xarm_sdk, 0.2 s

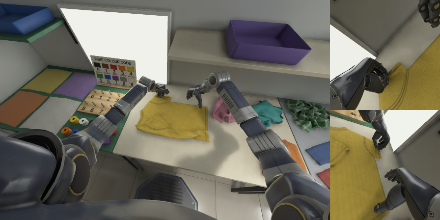R 593 -70 838, -12 -12 -99, 70 69 -17, 88, tips 15 -5 124, 21 98 125, 4 98 125, -12 99 121, -27 97 106. L 653 152 775, 1 0 -100, -97 26 -1, 0, tips 17 -45 119, 21 -60 124, 4 -59 123, -13 -59 122, -28 -61 109. Base. Head 11 55. Camera 105 14 1411, 56 11 -82, 20 -98 0
right.set_servo_cartesian([592.8, -69.9, 838.1, -170.1, -0.2, 134.7])
right.set_gripper_position(782)
right.move_thumb(15.2, -5.0, 124.4)
right.move_index(20.9, 98.4, 125.2)
right.move_middle(3.9, 98.3, 125.3)
right.move_ring(-12.1, 99.1, 121.4)
right.move_little(-27.5, 96.7, 106.2)
left.set_servo_cartesian([652.5, 152.0, 775.0, -179.2, -0.1, -105.2])
left.set_gripper_position(0)
left.move_thumb(17.2, -45.4, 119.5)
left.move_index(21.4, -60.2, 124.3)
left.move_middle(3.7, -59.3, 123.3)
left.move_ring(-12.7, -59.0, 121.7)
left.move_little(-28.0, -60.6, 109.4)
base.move(0.0, 0.0, 0.0)
head.move(11.3, 54.9)

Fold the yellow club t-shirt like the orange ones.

right.set_servo_cartesian([593.1, -69.9, 837.9, -170.1, -0.2, 134.7])
right.set_gripper_position(779)
right.move_thumb(15.4, -4.5, 124.1)
right.move_index(20.8, 98.7, 125.2)
right.move_middle(4.0, 98.5, 125.3)
right.move_ring(-12.2, 99.7, 121.5)
right.move_little(-27.8, 99.2, 104.6)
left.set_servo_cartesian([649.1, 152.7, 772.2, -179.5, -0.1, -105.1])
left.move_thumb(18.2, -56.9, 115.0)
left.move_index(20.3, -47.7, 120.3)
left.move_middle(4.7, -54.9, 122.3)
left.move_ring(-12.7, -56.8, 121.7)
left.move_little(-27.9, -58.9, 109.4)
base.move(-0.1, 0.0, 0.0)
